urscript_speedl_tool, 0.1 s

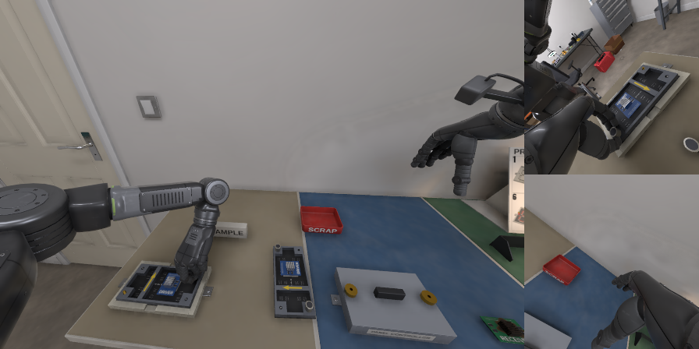R 368 189 334, 0 100 0, 10 0 100, 96, tips 15 -12 123, 21 106 124, 4 106 125, -13 107 122, -28 104 102. L -187 456 299, 0 100 0, 37 0 93, 17, tips 14 -29 124, 23 -62 125, 7 -61 125, -10 -43 56, -22 -42 51. Base. Camera 499, -1 48 88, 100 2 0

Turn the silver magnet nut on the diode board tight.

speedl(in_tool([0.000, 0.000, 0.000, 0.00, 0.00, 0.00]), a=5) # right
rq_move(0) # right
set_thumb([0.000, 0.000, 0.000]) # right
set_index([0.000, 0.000, 0.000]) # right
set_middle([0.000, 0.000, 0.000]) # right
set_ring([0.000, 0.000, 0.000]) # right
set_little([0.000, 0.000, 0.000]) # right
speedl(in_tool([-0.001, -0.011, -0.009, 0.03, 0.01, -2.05]), a=5) # left
rq_move(208) # left
set_thumb([0.000, 0.000, 0.000]) # left
set_index([0.000, 0.000, 0.000]) # left
set_middle([0.000, 0.000, 0.000]) # left
set_ring([0.000, 0.000, 0.000]) # left
set_little([0.000, 0.000, 0.000]) # left
set_base([0.000, 0.000, 0.00])
